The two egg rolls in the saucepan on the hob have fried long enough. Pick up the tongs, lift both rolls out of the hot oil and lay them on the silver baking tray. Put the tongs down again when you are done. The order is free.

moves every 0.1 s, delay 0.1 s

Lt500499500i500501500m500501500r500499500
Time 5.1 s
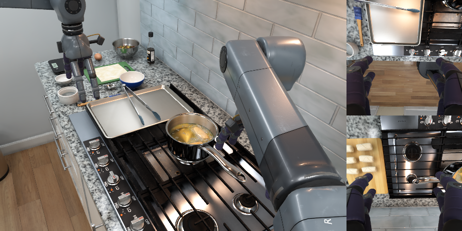C535 R548616372500600500449500586151t522413676i522587676m478587676r478413676e533563265 L425619463500600500551500414151t522588676i522412676m478412676r478588676e338536404

L501500501500499500500t500491500i500509500m500509500r500491500
L501501502500498500500t500488500i500512500m500512500r500488500
L503502505500496499500t500489500i500511500m500511500r500489500
L504503508500493499500t500493500i500511500m500511500r500489500
L506505511501490499500t500495500i500511500m500511500r500489500
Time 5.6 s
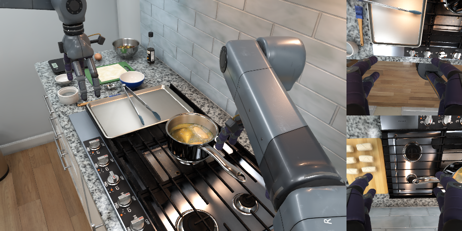C535 R548616372500600500449500586151t522413676i522587676m478587676r478413676e533563265 L426619464501600500554500416132t522576676i522424676m478424676r478576676e338537405

L508507514501487499500t500495500i500511500m500511500r500489500
L510507517501485498500t500494500i500511500m500511500r500489500
L511508519501483498500t500493500i500511500m500511500r500489500
L511508519501482498500t500492500i500511500m500511500r500489500
L511508519502482498500t500491500i500512500m500512500r500488500
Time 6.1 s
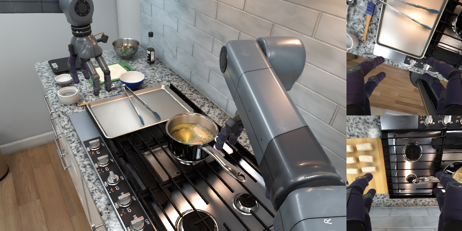C535 R548616372500600500449500586151t522413676i522587676m478587676r478413676e533563265 L431623474503600501576498436103t522565676i522443676m478443676r478557676e343544410

L512508520502483499500t500491500i500512500m500512500r500488500
L513508520502483499500t500491500i500505500m500505500r500495500
L513508520502483498500t500491500i500505500m500505500r500495500
L512508521503483498500t500491500
L512508521503482499500t500499499i500505499m500505499r500495499
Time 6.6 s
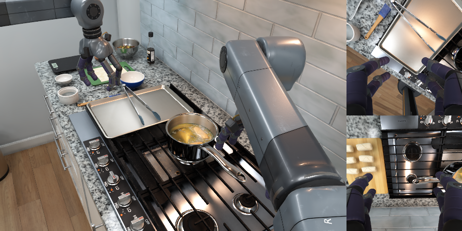C535 R548616372500600500449500586151t522413676i522587676m478587676r478413676e533563265 L437628486505600505593497465076t522550676i522455676m478455676r478545676e349558416

L513508521503482499500t500491499i500517497m500517497r500483497
L514508521503483499500t500498500i500502500m500502500r500498500
L513508521503483500500t500489499i500509499m500509499r500491499
L513508522503482500500t500499500i500492501m500492501r500508501
L513508522503482499500t500501500i500493501m500493501r500507501
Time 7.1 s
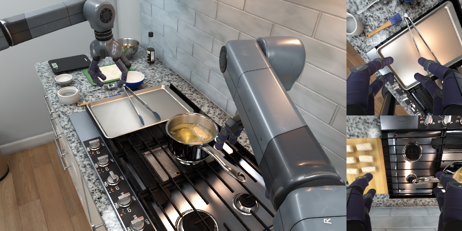C535 R548616372500600500449500586151t522413676i522587676m478587676r478413676e533563265 L443633498504599511600497498056t522540675i522465675m478465675r478535675e360574420

L514508522503483500500
L514508522503483500500
L514510523503483500500
L513513524503484500500
L512515523503486500500
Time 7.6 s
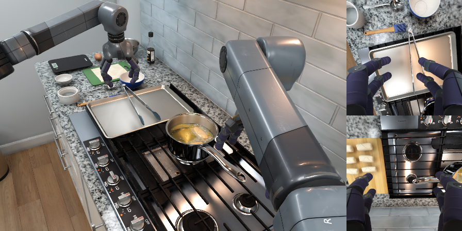C535 R548616372500600500449500586151t522413676i522587676m478587676r478413676e533563265 L450638511500599514595496531067t522543676i522457676m478457676r478543676e377583423

L511516522503488501500
L509516519503491501500
L508514515503494500500
L505511512502496500500
L502507508502497500500
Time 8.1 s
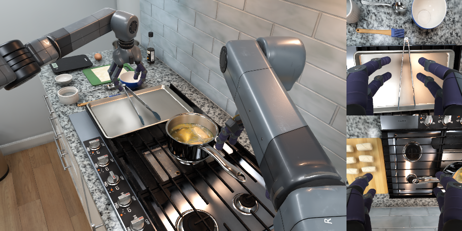C535 R548616372500600500449500586151t522413676i522587676m478587676r478413676e533563265 L455647521496599516587495548067t522543676i522457676m478457676r478543676e395583423

L501504504
hold
hold
hold
hold
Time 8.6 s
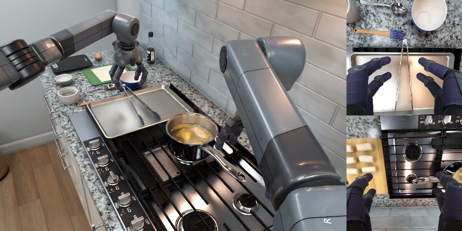C535 R548616372500600500449500586151t522413676i522587676m478587676r478413676e533563265 L455649523496598518587495550067t522543676i522457676m478457676r478543676e398583423

L501504500499500500500t500495500i500505500m500505500r500495500
L502509500498500499500t500493501i500506500m500506500r500494500
L504516499496500498500t500497500i500506499m500506499r500494499
L503522499496500498500t500498500i500503500m500503500r500497500
L503523498497501498500t500495500i500505500m500505500r500495500
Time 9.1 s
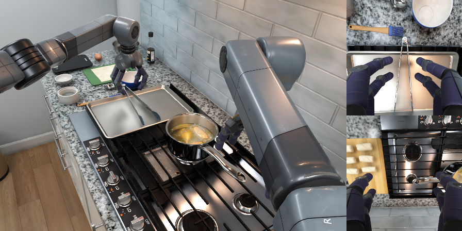C535 R548616372500600500449500586151t522413676i522587676m478587676r478413676e533563265 L456654523498599513586495550056t522538676i522463676m478463676r478537676e402582423

L502521499498500498500t500495500
L501515500498500499500t500499500i500501500m500501500r500499500
L500508500t500497499i500506499m500506499r500494499
L500503499t500499500i500501500m500501500r500499500
Lt500496499i500505499m500505499r500495499
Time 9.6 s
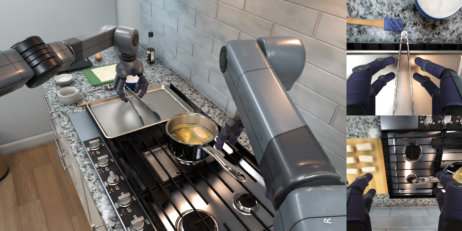C535 R548616372500600500449500586151t522413676i522587676m478587676r478413676e533563265 L457663522500600510587495550045t522533675i522469675m478469675r478531675e411580422

Lt500500501i500499500m500499500r500501500
Lt500497500i500503500m500503500r500497500
Lt500496501i500503501m500503501r500497501
Lt500495500
Lt500495500i500504500m500504500r500501500
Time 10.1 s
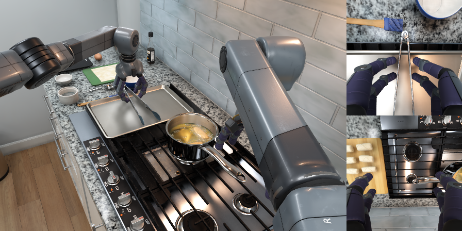C535 R548616372500600500449500586151t522413676i522587676m478587676r478413676e533563265 L457663522500600510587495550038t522528676i522472676m478471676r478529676e410581422

Lt500495500i500505500m500500499
Lt500495500i500505500m500500499
Lt500495500i500505500m500499500
Lt500501500i500505500
Lt500497499i500504499m500503500r500496500
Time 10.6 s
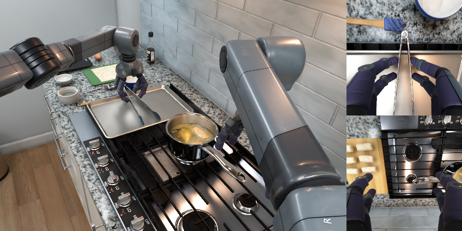C535 R548616372500600500449500586151t522413676i522587676m478587676r478413676e533563265 L457663522500600510587495550027t522523676i522477676m478471676r478530676e410581422

L500500500t500494498i500508497m500508498r500492498
Lt500491497i500510496m500511497r500489497
Lm500509497
Li500509497r500494499
Lm500503499r500497499
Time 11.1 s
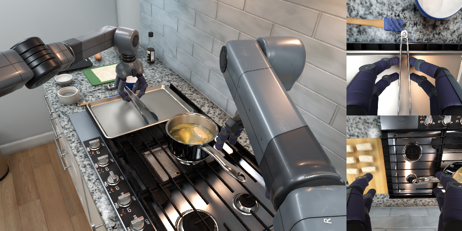C535 R548616372500600500449500586151t522413676i522587676m478587676r478413676e533563265 L457663522500600510587495550019t522519675i522481675m478479674r478523674e410581422

hold
hold
Lm500502500
L500496500
L500491499501500500500
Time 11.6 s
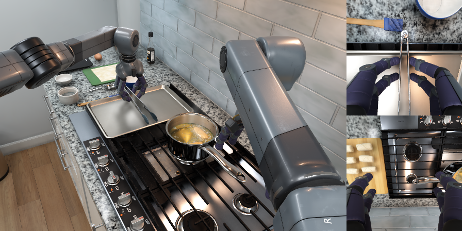C535 R548616372500600500449500586151t522413676i522587676m478587676r478413676e533563265 L457663522500600510587495550019t522519675i522481675m478479674r478523674e410581422

L501483498502500501500
L501473496502500502500
L503463494501499503500
L504458490501499503500
L507456487500500502500
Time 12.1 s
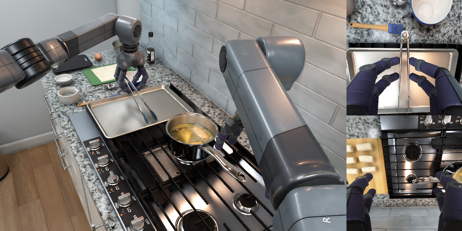C535 R548616372500600500449500586151t522413676i522587676m478587676r478413676e533563265 L458649521496599513586497550019t522519675i522481675m478478674r478523674e403582423

L508457483499500502500
L511458479r500497499
L513461476499500501500m500502499
L514464473e498498501
L516467470498500500500e501500500
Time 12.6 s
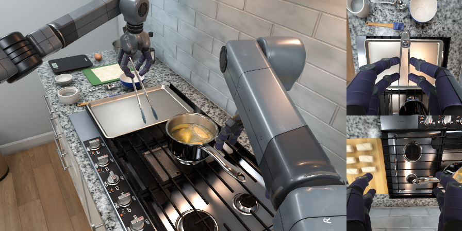C535 R548616372500600500449500586151t522413676i522587676m478587676r478413676e533563265 L464627510494599513586499550021t522520675i522480675m478481674r478519673e397579424

L518469468497500499500
L519470466496500498500
L518471466495500498500
L518470467494500498500
L517468469495499498500e508489501
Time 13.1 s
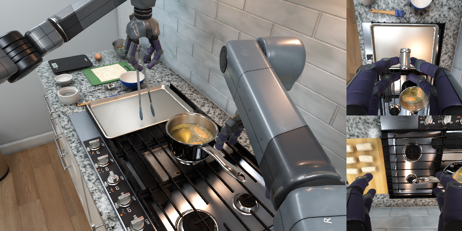C535 R548616372500600500449500586151t522413676i522587676m478587676r478413676e533562265 L474611492496600508586499550021t522520675i522480675m478482673r478519673e397578424

L516465472e506483502
L514464476498498499500e507482501
L514465479498495499500e509477501
L515470481499491500500e509473501
L516474482499487500500e509475500
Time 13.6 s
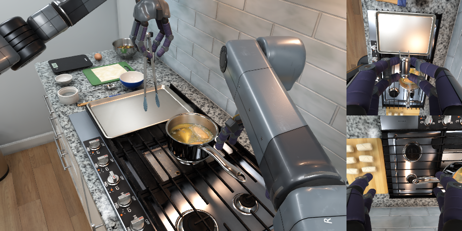C535 R548616372500600500449500586151t522413676i522587676m478587676r478413676e533562265 L483592479498600504583499555021t522520675i522480675m478482673r478519673e401569425

Re501499500 L518479481499484500500e511479498
L520482481500483500500
L520486481500483500500e514485496
L520490481500482499500e512486497
L519493481500482499500e513492497
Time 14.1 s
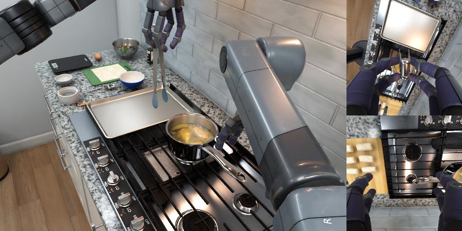C535 R548616372500600500449500586151t522413676i522587676m478587676r478413676e533563265 L494582469497600502562500578021t522520675i522480675m478482673r478519673e408558424

L519497481500483500500e515495496
L519499482500483500500
L518500482500482500500
L518499481500482500500
L518499482500483500500
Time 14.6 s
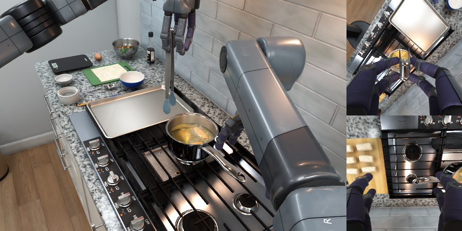C535 R548616372500600500449500586151t522413676i522587676m478587676r478413676e533563265 L505581459497600501532500595021t522520675i522480675m478482673r478519673e415556422

L518499482500483500500
L518500481500482500500e513496494
L518500482500482499500e511493495
L517499482500483499500e510491495
L516499482500483500500e512490494
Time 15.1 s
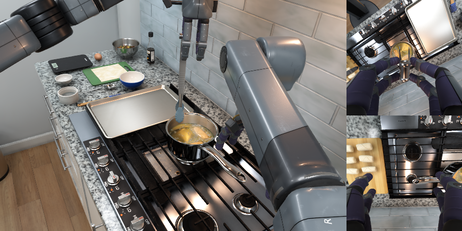C535 R548616372500600500449500586151t522413676i522587676m478587676r478413676e533563265 L516581450497600500498499600021t522520675i522480675m478482673r478519673e423554419

L516499482500482500500e512494493
L516499483500483500500e513496493
L514499485500486500500
L510499488500489499500
L505500493499493499500
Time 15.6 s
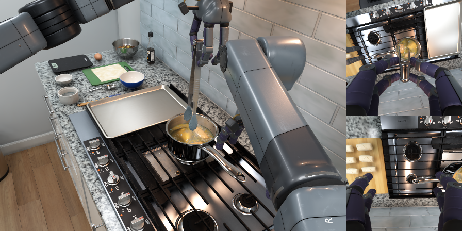C535 R548616372500600500449500586151t522413676i522587676m478587676r478413676e533562265 L524581441497600500468499595021t522520675i522480675m478482673r478519673e430551416

L503499496499496500500
hold
hold
hold
L500503499t500495498i500507497m500499500r500501500
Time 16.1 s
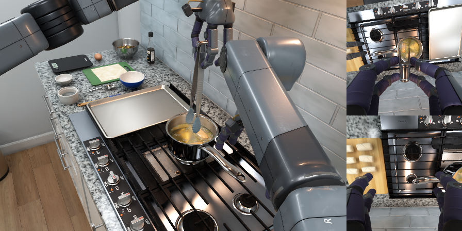C535 R548616372500600500449500586151t522413676i522587676m478587676r478413676e533563265 L526581439497600499463500593021t522520675i522480675m478482673r478519673e431551415

L501508499i500506498r500502501
L503517498t500496499m500498501
L503525498501501500500r500502501
L502531498i500506498
L501532498500500500500m500499500
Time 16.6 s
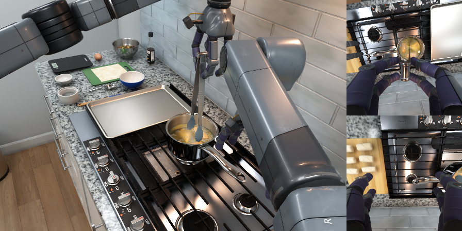C535 R548616372500600500449500586151t522413676i522587676m478587676r478413676e533563265 L527590439497600500464499593023t522521676i522480675m478480674r478521674e430554416

L500530498i500504499r500501500
L499526500
L500522500
L500520499
L500515499
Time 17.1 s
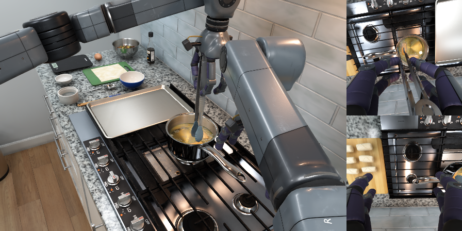C535 R548616372500600500449500586151t522413676i522587676m478587676r478413676e533563265 L527604438497600499464499593021t522521676i522481675m478479674r478522674e428561417

L500510499
L500511499
L501511499
Lm500499500
hold
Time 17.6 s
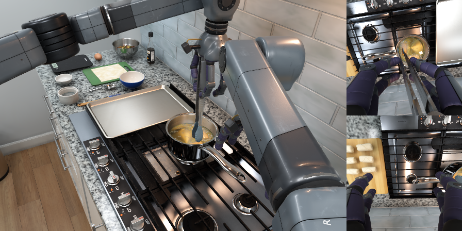C535 R547616372500600500449500586151t522413676i522587676m478587676r478413676e533563265 L527605438497600499464499593020t522521676i522482675m478479674r478522674e428562417

Rt500504500i500496500m500496500r500504500 Lt500495498i500505499m500501500r500499500
R500500501501500499500t500512500i500488500m500488500r500512500 L500508500t500492497i500510497m500507498r500494498
R498499502501500498500 L501505500t500491497i500511496m500508498r500493498
R496499503502500496500t500509499i500489499m500489499r500511499 L501498500500499500500t500489497i500513496m500509498r500492498
R494499505503500494500t500506500i500489500m500489500r500511500 L500491500500498500500r500494499
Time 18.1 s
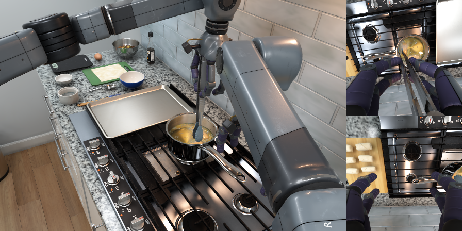C535 R547616372502600501449500586132t522424676i522575676m478575676r478425676e533563265 L527605438496600499464500593016t522518675i522483674m478485672r478517672e428562417

R491498505505499491500t500505500i500489500m500489500r500511500 L499485501500494499500t500490497i500514495m500505499r500495499
R488497505506499489500t500506500i500488500m500488500r500512500 L498483501500490499500t500491497i500512496m500504499r500496499
R485497506507499488500t500507500i500489500m500489500r500511500 L497485501500487500500t500491497i500512496r500497499
R484497507507499487500t500508500i500488500m500488500r500512500 L499488502500487500500t500491497m500502500r500497500
R484498508507499487500t500509500i500488500m500488500r500512500 L500492502500490500500t500490497i500512496m500502500
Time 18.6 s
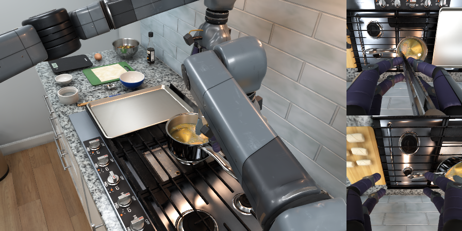C535 R541615376521597513448500585104t522435676i522558676m478558676r478442676e535563260 L526598439497600498449500586008t522514675i522488674m478491671r478510671e429559417

R484498508508499487500t500509500i500488500m500488500r500512500 L500495501500493500500m500502500r500498500
R484498508508499487500t500509500i500495500m500495500r500505500e502498496 Lt500489496i500513495m500503499r500497499
R484498507508499487500t500509500i500495500m500495500r500505500e501497498
R483498506508499487500t500509500e500499501 Le500499500
R483499507508499487500t500501500e500502503
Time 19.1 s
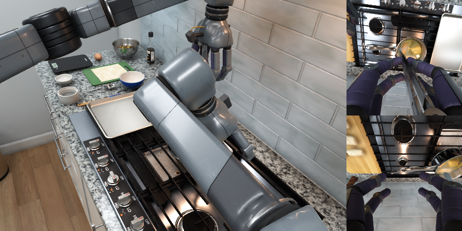C535 R533613381544586528446500584077t522449676i522546676m478546676r478454676e535562258 L526596439497600498441500581007t522514676i522487675m478492671r478509671e429559417

R484500508508499487500t500504500i500491499m500491499r500509499e499501506 Le500500500
R485500508508499487500t500501500i500499500m500499500r500501500
R484499511508499487500t500506499i500494499m500494499r500506499
R484501513508499487500t500504500i500503500m500503500r500497500 L499500500
R485501517508499487500i500503500m500503500r500497500
